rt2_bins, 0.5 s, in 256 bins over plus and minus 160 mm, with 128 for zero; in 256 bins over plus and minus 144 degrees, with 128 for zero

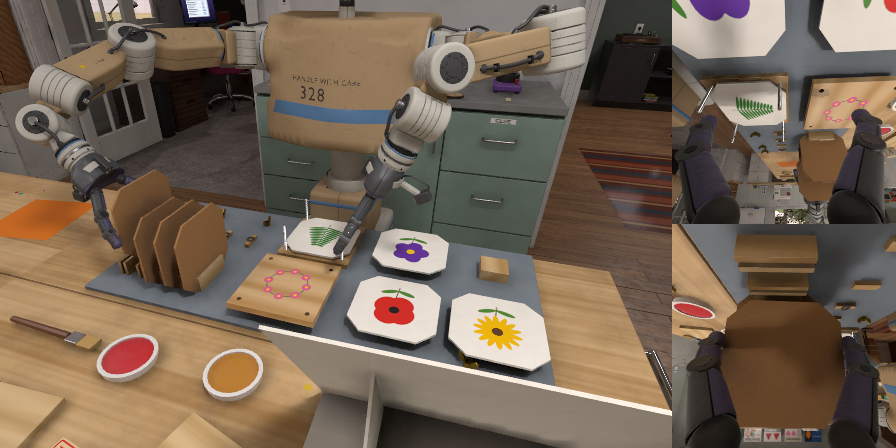R 543 -234 110, 0 73 -68, -100 1 2, 126, tips 0 -77 145, 0 76 146. L 438 135 108, 0 -44 -90, 100 0 0, 126, tips 0 86 140, 0 -85 139. Base. Camera 1059 304 482, -82 -27 -50, -31 95 0

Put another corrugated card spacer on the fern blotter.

0 73 134 160 124 144 111 8 128 128 128 128 128 128 191 202 120 127 128 128 0 128 128 128 128 128 128 128 128 128
